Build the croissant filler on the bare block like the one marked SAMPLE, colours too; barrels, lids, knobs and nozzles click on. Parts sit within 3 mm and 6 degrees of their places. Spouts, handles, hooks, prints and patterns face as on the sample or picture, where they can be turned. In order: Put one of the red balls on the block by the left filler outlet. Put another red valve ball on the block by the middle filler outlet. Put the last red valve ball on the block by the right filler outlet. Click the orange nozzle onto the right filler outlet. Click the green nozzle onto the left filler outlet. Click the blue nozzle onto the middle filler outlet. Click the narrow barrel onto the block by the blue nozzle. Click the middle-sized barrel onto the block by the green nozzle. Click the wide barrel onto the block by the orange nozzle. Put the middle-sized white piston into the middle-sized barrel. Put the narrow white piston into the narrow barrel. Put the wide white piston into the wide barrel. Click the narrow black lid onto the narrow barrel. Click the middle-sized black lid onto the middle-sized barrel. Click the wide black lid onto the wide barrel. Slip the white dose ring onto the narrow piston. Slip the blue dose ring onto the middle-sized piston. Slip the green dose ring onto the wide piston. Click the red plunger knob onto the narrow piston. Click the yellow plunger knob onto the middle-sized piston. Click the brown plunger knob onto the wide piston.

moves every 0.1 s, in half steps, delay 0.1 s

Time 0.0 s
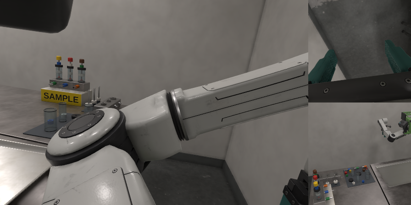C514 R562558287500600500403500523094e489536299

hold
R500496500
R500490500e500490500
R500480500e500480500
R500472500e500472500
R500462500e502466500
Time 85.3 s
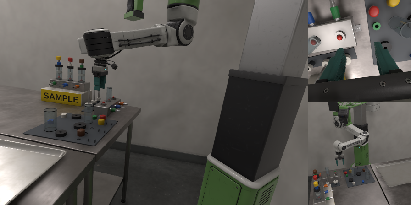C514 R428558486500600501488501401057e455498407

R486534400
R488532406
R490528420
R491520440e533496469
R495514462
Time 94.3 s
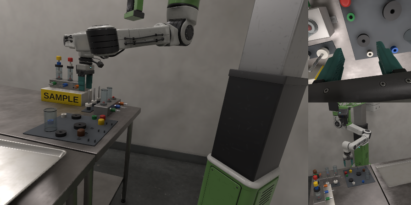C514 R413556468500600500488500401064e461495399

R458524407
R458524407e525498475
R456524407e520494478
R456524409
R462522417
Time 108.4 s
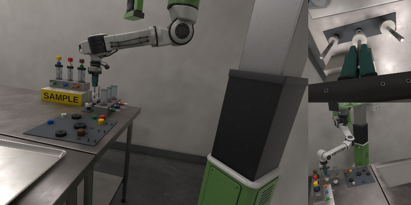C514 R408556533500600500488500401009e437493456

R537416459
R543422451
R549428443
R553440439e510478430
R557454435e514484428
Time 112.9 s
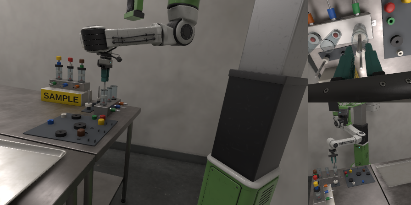C514 R431542507499600500488500401024e443490426

R485472534
R475496553
R466514569e478496572
R462528581e480500582
R460536587e484506590
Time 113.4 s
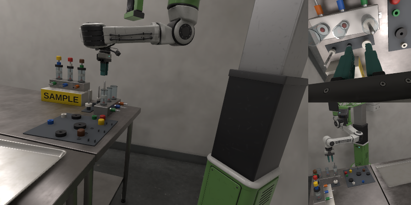C514 R425539520500600500488500401024e438488441

R460542587e490514590
R458548587e496518590
R460550585e500516592
R460550583e506514592
R464546575e510512586
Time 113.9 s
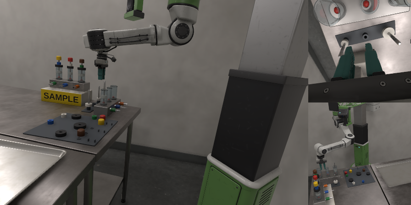C514 R414551542500600499488500401024e437492466

R469540563e512510574
R477530548e511506558
R483518532
R492508516
R496504506
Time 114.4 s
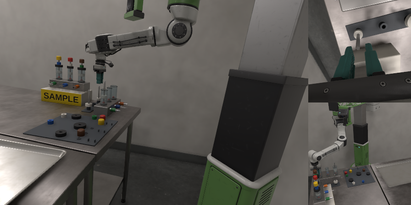C514 R408559556500600500488500401024e439493480

hold
hold
hold
Re498492498
Re496478498
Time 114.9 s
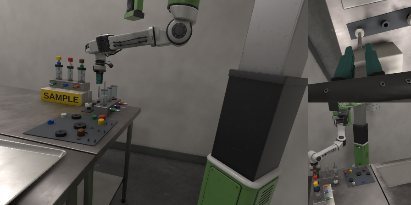C514 R408560556500600500488500401024e439492480

Re494468500
Re494462502
Re494460508
Re496460506
Re498462504
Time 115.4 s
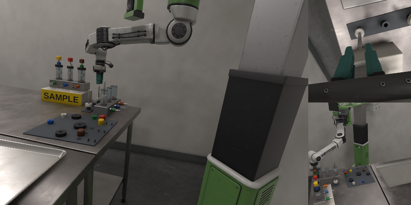C514 R408559556500600500488500401024e438483481

Re498472508
hold
hold
hold
R500510500
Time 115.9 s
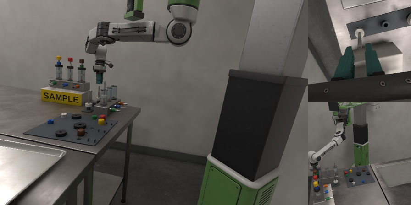C514 R408559556500600500488500401024e438479482

R500522500
R500540500
R500550500
R502552500
R500546498e506522510
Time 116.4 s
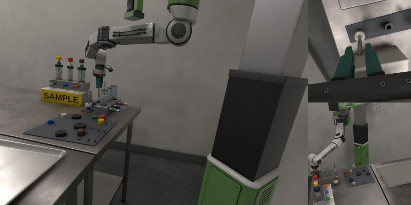C514 R408570556500600500488500401024e439486484

R500532498
R500520500
hold
hold
hold
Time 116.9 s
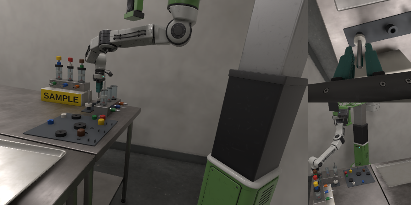C514 R408575556500600500488500401024e440488485

hold
R500500500500500500476
hold
hold
hold
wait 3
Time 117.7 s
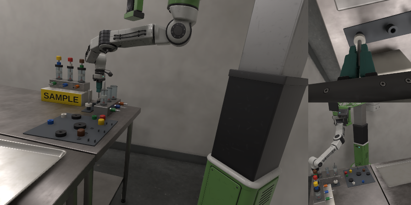C514 R408575556500600500488500401009e440488485

Re502510494
Re504522490
Re504526492
Re504524494
R500496500e504522494
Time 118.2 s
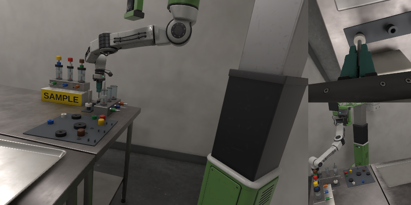C514 R408575556500600500488500401009e440493484

R500484500e502514490
R500466498
R502438496
R506416494
R514406484
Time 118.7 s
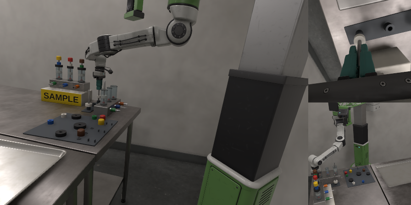C514 R408566556499600500488500401009e439490480

R527410473e483454450
R539418459
R547424449e490482430
R551428445e493494432
R553434443e497498432
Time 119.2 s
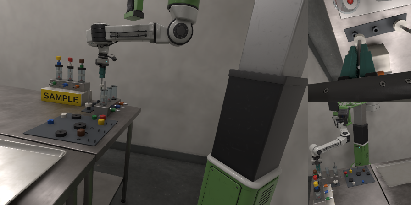C514 R417543546499600500488500401009e435483464

R555446441e499500438
R557460439e503508436
R553478443e505510442
R543492453e505504454
R531500469
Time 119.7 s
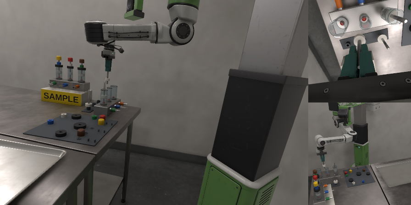C514 R431533531499600500488500401009e436484448

R518500482
R510502492
hold
R500500500
hold
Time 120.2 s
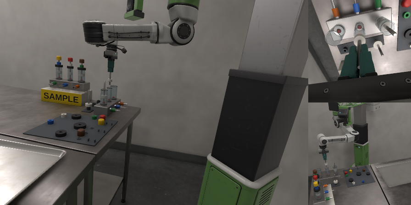C514 R434533528500600500488500401009e436484446

hold
R500506500
R500520498
R500534498
R502544500
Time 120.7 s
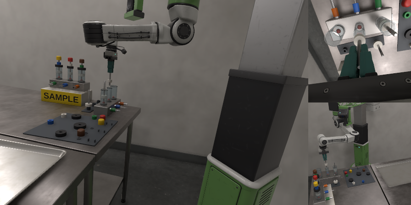C514 R434536527500600500488500401009e437487446

R500542502
R500538500
R500538500e504518498
R500546500e504518498
R500554498
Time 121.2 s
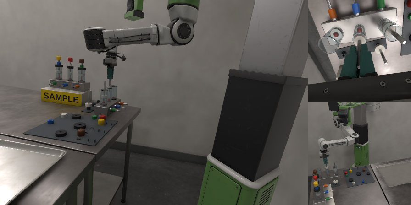C514 R434546528500600500488500401009e438492445

R500552500
R500540500
R500530500
R500518498
R500510498
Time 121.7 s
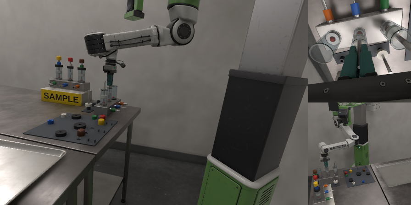C514 R434556528500600500488500401009e439497445

hold
hold
R500504500500500500515
hold
hold
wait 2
